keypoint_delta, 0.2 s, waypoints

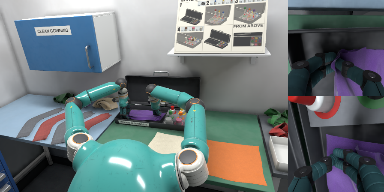R 41 676 1200, 15 88 44, -30 47 -83, 0, tips 0 -4 144, 12 3 146, -12 2 146. L -166 674 1175, 3 100 5, 38 -6 92, 0, tips 0 5 142, 12 -8 145, -12 -6 145. Base. Camera 698, -3 42 91, 100 8 0

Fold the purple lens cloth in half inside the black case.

R500500500t500507497i500495498m500494497 L500500500503499507498500494t500510503i500494501m500492501 B500500500
